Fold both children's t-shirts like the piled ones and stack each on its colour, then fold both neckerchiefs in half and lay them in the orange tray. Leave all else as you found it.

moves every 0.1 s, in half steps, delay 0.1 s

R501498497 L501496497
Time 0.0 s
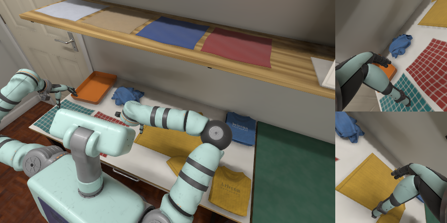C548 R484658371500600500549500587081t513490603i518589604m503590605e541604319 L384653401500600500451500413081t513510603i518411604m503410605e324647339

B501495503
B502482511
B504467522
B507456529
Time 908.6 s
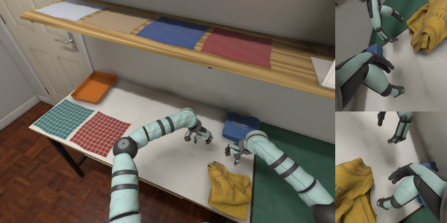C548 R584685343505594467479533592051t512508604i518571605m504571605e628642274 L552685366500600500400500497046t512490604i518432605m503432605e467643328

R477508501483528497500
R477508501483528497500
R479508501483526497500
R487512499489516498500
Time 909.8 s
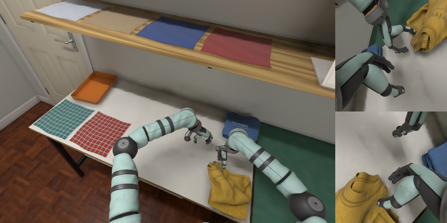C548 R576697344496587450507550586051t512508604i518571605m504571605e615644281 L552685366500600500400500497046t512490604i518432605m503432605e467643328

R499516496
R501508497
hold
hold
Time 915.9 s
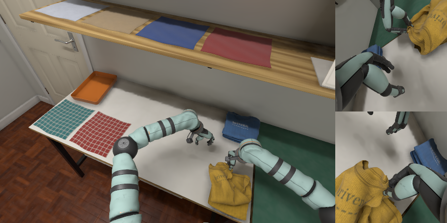C548 R582689335496593465510536593000t512531604i518541605m503538604e631639272 L554685363500600500400500495046t512490604i518432605m503432605e467643328

R520486482506502498500 L508496487
R520486482506502498500 L508496487500498500500
R517488482504504499500 L507498488500496500500
R517488482504504499500 L507498488
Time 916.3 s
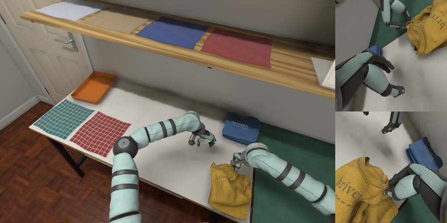C548 R587687332496595469512531594000t512531604i518541605m503538604e636637268 L556685361500600500400500493046t512490604i518432605m503432605e467642328

R518486484504502499500 L507498488500498500500
R518486484506502501500 L507496488500496500500
R517490482504502499500 L506494487
R517492479503502498500 L505494485500498500500
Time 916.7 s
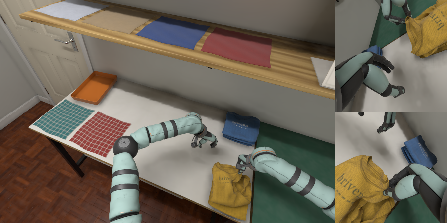C548 R591685328496596473514527595000t512531604i518541605m503538604e642635263 L557685359500600500400500490046t512490604i518432605m503432605e467641328

R515494478504502499500 L505494485502496499500
R515494478 L505492485
R516494480502502499500 L505492485500498500500
R516494480502502499500 L506492484500498500500
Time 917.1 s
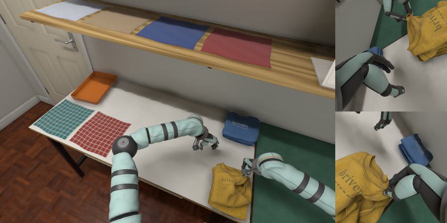C548 R594684324496597475515525596000t512531604i518541605m503538604e645635259 L558684357500600500401500488046t512490604i518432605m503432605e467640328

R516492480503502501500 L506494487500496500500
R516492480503502501500 L505494485
R516494480502502499500 L505494485500498500500
R515494478503500498500 L503492486500496500500
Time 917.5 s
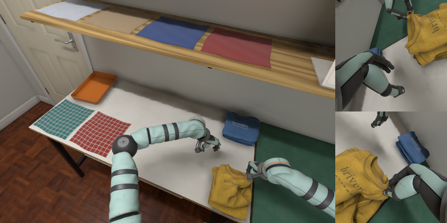C548 R598683320496597477517523596000t512531604i518541605m503538604e648634255 L560683354500600500401500486046t512490604i518432605m503432605e467639328

R515494478504500499500 L503492486e504490499
R514492481503502501500 L504492488500498500500
R510494489 L503496491
hold
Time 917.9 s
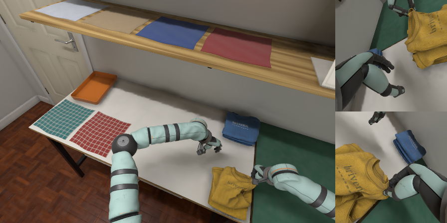C548 R601682316496598480518521596000t512531604i518541605m503538604e652633250 L561682351500600500401500484046t512490604i518432605m503432605e467637328

hold
hold
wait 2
L498496497
hold
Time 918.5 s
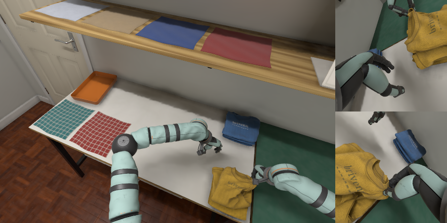C548 R601682317496598480518521596000t512531604i518541605m503538604e652633249 L561682351500600500401500484046t512490604i518432605m503432605e467637328

hold
L499496498
R498496497 L501496494501502497500
R496494498502498499500 L506498480503512491500
R496494498 L511502466506522487500
R495492496503496501500 L514504460506526484500
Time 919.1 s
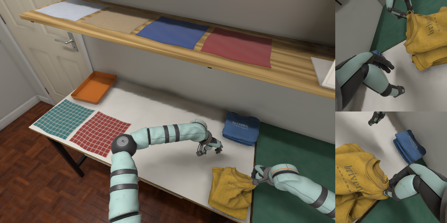C548 R601682317496598480517520596000t512531604i518541605m503538604e652633249 L561682349503600501401503488046t512490604i518432605m503432605e466638328

R498492497503496501500 L516502459507528481500
R498492497502496499500 L516502459507528481500
R498492497502496499500 L516504459507526481500
R498492497 L514504460507526481500
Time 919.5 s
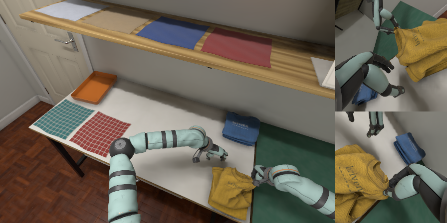C548 R600681316497598481514519597000t512531604i518541605m503538604e652633249 L565684341517598505402516509046t512490604i518432605m503432605e464644328

R496494498503496501500 L515502461505526482500
R495494496 L515502461505528482500
R498494497502496499500 L515502464506524484500
R498494497 L507500478503514491500
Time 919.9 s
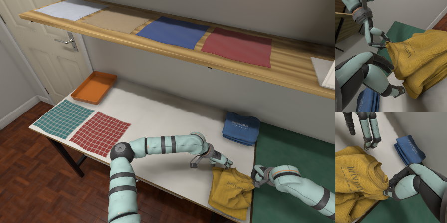C548 R600680316497598483512518598000t512531604i518541605m503538604e652633248 L569685333531595505409529530046t512490604i518432605m503432605e463652327

L502498492
R499496498
hold
hold
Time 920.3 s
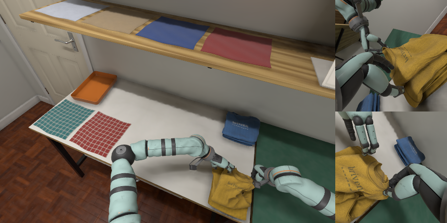C548 R600680316498599483511517598000t512531604i518541605m503538604e652633248 L571685330535593504412532536046t512490604i518432605m503432605e464655327

hold
L498498497
hold
L501498497
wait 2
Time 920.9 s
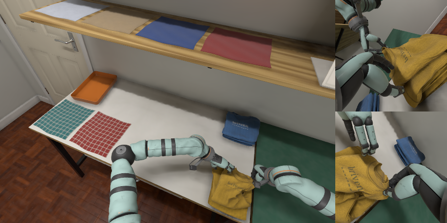C548 R600680316498599483511517598000t512531604i518541605m503538604e652633248 L571685330535593504412532536046t512490604i518432605m503432605e464655327

hold
hold
hold
hold
L499498498
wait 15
L504506495501500502500
L507518493502500503500
L509522492502500503500
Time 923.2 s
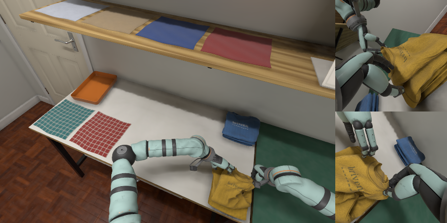C548 R600680316498599483511517598000t512531604i518541605m503538604e652633248 L572688330534594504412530537046t512490604i518432605m503432605e465656327

L509520492502500503500
L506514494
L502510496
L501508497
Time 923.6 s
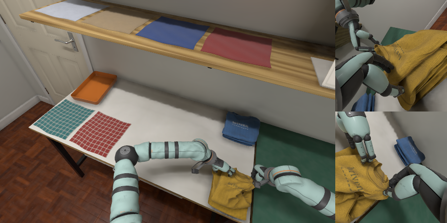C548 R600680316498599483511517598000t512531604i518541605m503538604e652633248 L573692329533594505412529537046t512490604i518432605m503432605e467657328

L499506498
L499506498
L501506497
L501504497e506498501
